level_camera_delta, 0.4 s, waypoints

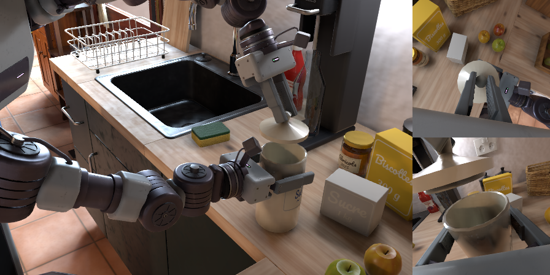R 168 470 689, 85 12 51, 51 0 -86, 89. L 152 367 686, 38 84 -38, -70 -1 -71, 21. Camera 602, 0 51 86, 100 0 0

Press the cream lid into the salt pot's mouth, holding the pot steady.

R500500500500500500490 L508499485499501498479
